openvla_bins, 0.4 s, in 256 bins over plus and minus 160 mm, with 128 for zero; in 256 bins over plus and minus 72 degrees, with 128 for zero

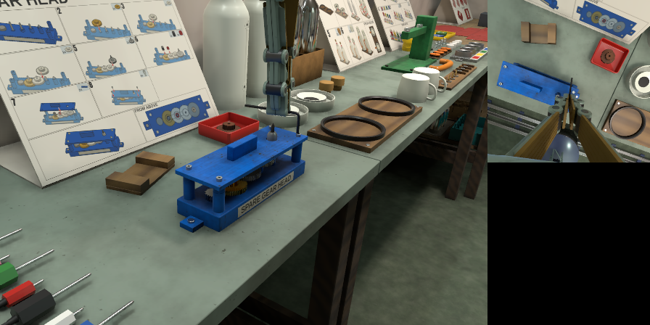R 56 -99 710, 0 91 40, 39 -37 84, 3. Base. Camera 331, 4 -91 -42

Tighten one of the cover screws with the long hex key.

132 126 132 128 144 136 1 128 128 128
